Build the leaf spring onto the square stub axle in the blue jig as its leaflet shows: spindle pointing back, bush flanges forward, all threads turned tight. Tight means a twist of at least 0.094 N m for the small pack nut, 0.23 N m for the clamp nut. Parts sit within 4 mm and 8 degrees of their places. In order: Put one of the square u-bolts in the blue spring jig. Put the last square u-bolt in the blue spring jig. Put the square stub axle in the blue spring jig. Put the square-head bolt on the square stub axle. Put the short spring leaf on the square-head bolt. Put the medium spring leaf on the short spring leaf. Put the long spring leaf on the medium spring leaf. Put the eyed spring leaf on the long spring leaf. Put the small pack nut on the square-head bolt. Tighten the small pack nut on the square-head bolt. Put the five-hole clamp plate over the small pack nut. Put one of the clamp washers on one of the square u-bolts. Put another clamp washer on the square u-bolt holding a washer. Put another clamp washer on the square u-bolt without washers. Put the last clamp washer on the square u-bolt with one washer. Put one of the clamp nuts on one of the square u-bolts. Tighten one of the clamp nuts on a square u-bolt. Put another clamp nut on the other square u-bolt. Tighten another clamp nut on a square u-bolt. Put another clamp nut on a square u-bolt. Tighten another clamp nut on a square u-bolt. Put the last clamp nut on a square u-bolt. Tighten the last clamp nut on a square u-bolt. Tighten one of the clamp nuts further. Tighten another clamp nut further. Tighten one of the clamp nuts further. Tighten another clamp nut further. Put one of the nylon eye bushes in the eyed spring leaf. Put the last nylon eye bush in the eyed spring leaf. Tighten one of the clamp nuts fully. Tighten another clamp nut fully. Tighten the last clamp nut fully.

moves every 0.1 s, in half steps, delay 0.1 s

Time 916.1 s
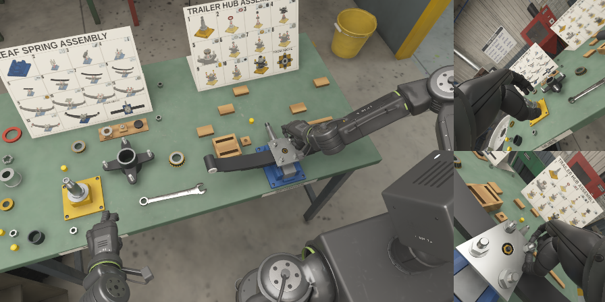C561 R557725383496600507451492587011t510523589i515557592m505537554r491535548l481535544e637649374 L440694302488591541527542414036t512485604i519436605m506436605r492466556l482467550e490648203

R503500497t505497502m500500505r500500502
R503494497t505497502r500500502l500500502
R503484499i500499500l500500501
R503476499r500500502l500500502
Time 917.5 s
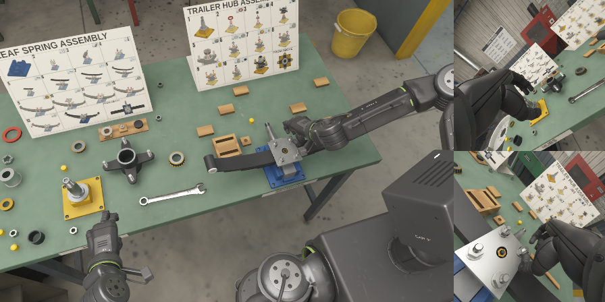C561 R557719383496600507450492586013t514521590i514558592m505536562r492534555l482533550e639646373 L440694302488591541527542414036t512485604i519436605m506436605r492466556l482467550e490648203

R478468491500492500500e482476496
R455470484500488500500e459478498
R438486476500486500500e446486500
R440504477500486500500
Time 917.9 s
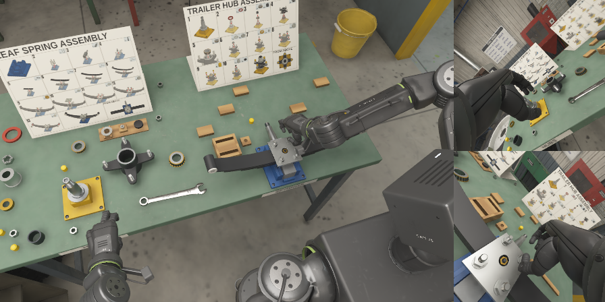C561 R552715382496600507446492584013t514521590i514558592m505536562r492533555l482533550e636643373 L440694302487591541527543414036t512485604i519436605m506436605r492466556l482467550e490648203

R457516484500488500500
R480518491
R495512496
R501506498501498503500
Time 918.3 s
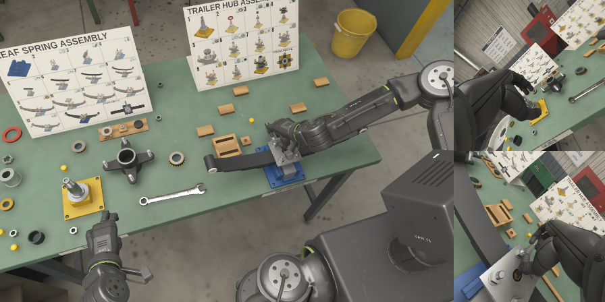C561 R545718379496600506441493580013t514521590i514558592m505536562r492533555l482533550e628644373 L440694302488591541527542414036t512485604i519436605m506436605r492466556l482467550e490648203

hold
hold
hold
hold
R503512497
